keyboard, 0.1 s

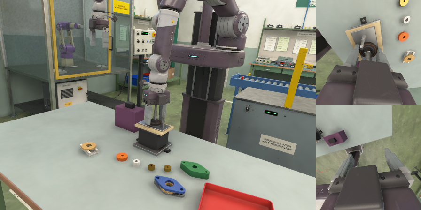R -295 68 1122, -1 100 1, -77 -1 63, 94. L 11 322 780, 0 100 0, -86 0 -51, 52. Base. Camera 438, 2 31 95, 100 -7 0

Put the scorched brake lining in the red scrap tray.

L> x7
